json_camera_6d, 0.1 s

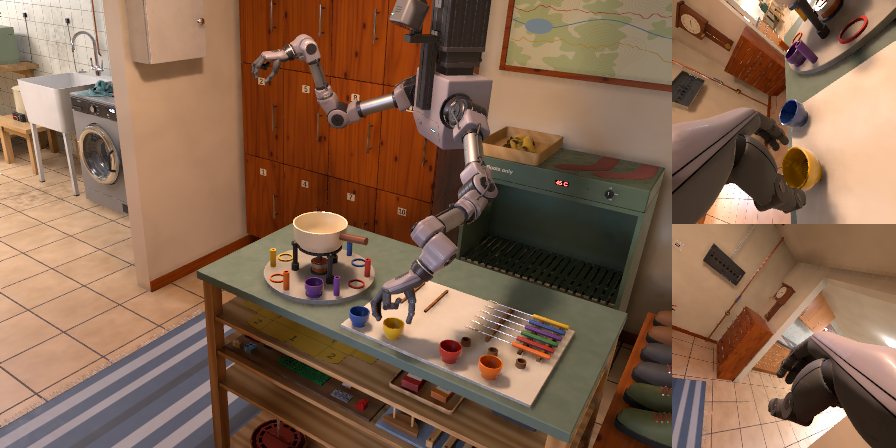R -300 -592 2357, -47 84 27, -82 -31 -48, 30, tips 15 25 125, 22 69 125, 5 70 125, -11 40 66, -27 38 59. L 156 251 1567, -9 99 11, 98 11 -15, 64, tips 15 -7 125, 24 -86 125, 5 -87 125, -11 -40 66, -27 -37 60. Base. Camera 931, 3 -91 -41
{"right": {"position": [-0.300, -0.592, 2.357], "rotation": [0.320, 0.448, -0.835, -0.820, -0.311, -0.481], "gripper": 0.030, "thumb": [0.015, 0.025, 0.125], "index": [0.022, 0.069, 0.125], "middle": [0.005, 0.070, 0.125], "ring": [-0.011, 0.040, 0.066], "little": [-0.027, 0.038, 0.059]}, "left": {"position": [0.156, 0.251, 1.567], "rotation": [0.164, -0.095, 0.982, 0.982, 0.107, -0.154], "gripper": 0.064, "thumb": [0.015, -0.007, 0.125], "index": [0.024, -0.086, 0.125], "middle": [0.005, -0.087, 0.125], "ring": [-0.011, -0.040, 0.066], "little": [-0.027, -0.037, 0.060]}, "base": [0.000, 0.000, 0.000]}

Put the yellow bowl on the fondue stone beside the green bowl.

{"right": {"position": [-0.300, -0.592, 2.357], "rotation": [0.320, 0.448, -0.835, -0.820, -0.311, -0.481], "gripper": 0.030, "thumb": [0.015, 0.025, 0.125], "index": [0.022, 0.069, 0.125], "middle": [0.005, 0.070, 0.125], "ring": [-0.012, 0.041, 0.066], "little": [-0.027, 0.038, 0.059]}, "left": {"position": [0.155, 0.266, 1.574], "rotation": [0.160, -0.099, 0.982, 0.984, 0.092, -0.151], "gripper": 0.054, "thumb": [0.015, -0.014, 0.124], "index": [0.024, -0.080, 0.125], "middle": [0.005, -0.080, 0.125], "ring": [-0.011, -0.040, 0.066], "little": [-0.027, -0.037, 0.060]}, "base": [0.000, 0.000, 0.000]}
